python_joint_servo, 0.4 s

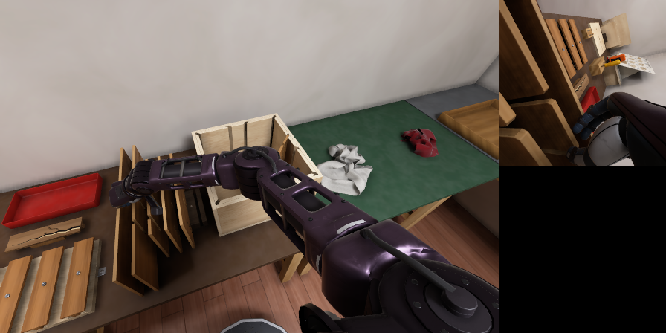R joints 68 4 -92 65 58 -33 -24, 578 147 196, 48 -4 -87, 8 100 0, 17, tips 13 25 105, 20 54 106, 5 54 105, -8 33 55, -18 33 50. Torso joints 826. Base. Head -24 49. Camera 122 -32 745, 60 -27 -76, -41 -91 0
arm.servo_j([1.190, 0.077, -1.607, 1.138, 1.008, -0.582, -0.414])
arm.gripper.move(0.017)
arm.move_thumb(0.013, 0.025, 0.105)
arm.move_index(0.020, 0.054, 0.106)
arm.move_middle(0.005, 0.054, 0.105)
arm.move_ring(-0.008, 0.033, 0.055)
arm.move_little(-0.018, 0.033, 0.050)
torso.move(0.826)
base.move(0.000, 0.000, 0.000)
head.move(-0.419, 0.856)

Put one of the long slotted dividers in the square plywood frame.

arm.servo_j([1.148, 0.050, -1.617, 1.059, 0.992, -0.521, -0.452])
arm.gripper.move(0.000)
arm.move_thumb(0.013, 0.033, 0.105)
arm.move_index(0.020, 0.043, 0.106)
arm.move_middle(0.006, 0.044, 0.106)
arm.move_ring(-0.008, 0.033, 0.056)
head.move(-0.417, 0.855)
